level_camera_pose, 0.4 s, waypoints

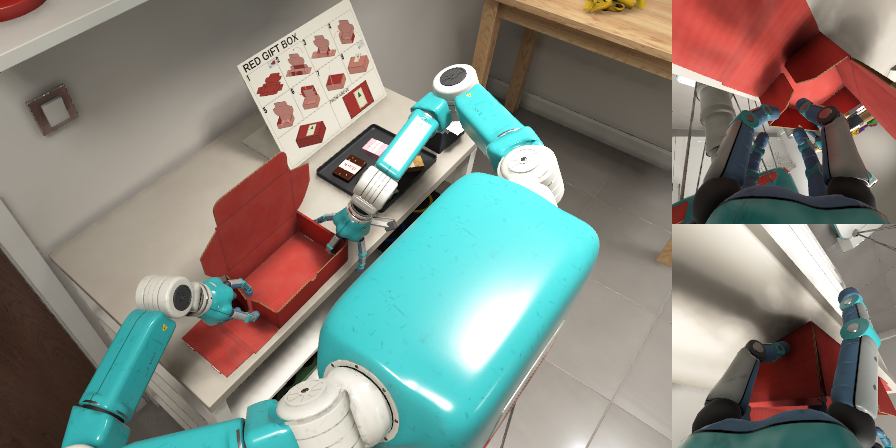R -17 997 774, -38 93 3, -62 -23 -75, 3, tips 0 0 120, 75 0 122, 0 16 122, -75 0 122. L -205 913 569, 39 81 43, -75 0 66, 50, tips 0 27 128, 16 0 125, 0 -36 128, -25 0 128. Base. Camera 1901, -1 76 64, 100 2 0
R496749444462593503438477425003t500500500i500500500m500500500r500500500 L449728392539581543425500566050t500500500i500500500m500500500r500500500 B500500500

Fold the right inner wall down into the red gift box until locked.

R496749443462593503438477425000t500509494i498500500m500478486r503500501 L453727397534582545416506553002t500477495i487500498m500526495r521500495
